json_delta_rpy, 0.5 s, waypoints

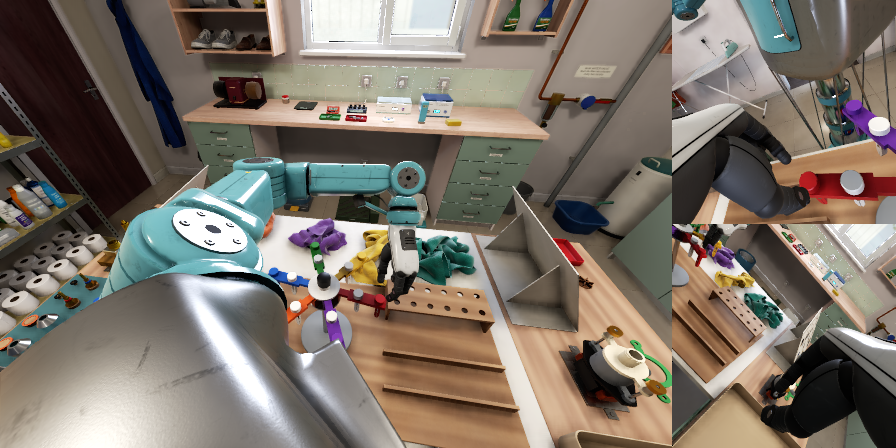R 421 -274 467, 0 0 -100, 54 84 0, 9, tips 15 29 124, 15 64 125, 6 43 74. L 322 279 289, -23 5 -97, 29 96 -2, 19, tips 15 -24 125, 15 -70 126, 7 -45 72. Base. Head 58 41. Camera 71 72 729, 40 64 -65, 85 -52 0

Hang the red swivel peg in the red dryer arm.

{"right": {"position": {"x": -0.3, "y": 0.3, "z": -0.2}, "thumb": {"thumb_x": 0.0, "thumb_y": -0.1, "thumb_z": 0.0}, "index": {"index_x": -0.4, "index_y": 0.5, "index_z": -0.1}, "middle": {"middle_x": -0.1, "middle_y": 0.3, "middle_z": -1.3}}, "left": {"position": {"x": 69.5, "y": -3.0, "z": 62.4}, "rotation": {"roll": 0.6, "pitch": -6.0, "yaw": 13.4}, "thumb": {"thumb_x": 0.1, "thumb_y": 0.2, "thumb_z": 0.0}, "index": {"index_x": -0.4, "index_y": 0.0, "index_z": 0.0}, "middle": {"middle_x": 0.0, "middle_y": 1.0, "middle_z": 1.3}}, "base": {"forward": 0.1, "left": 0.0, "turn_left": 0.0}, "head": {"pan": -0.1, "tilt": 0.0}}
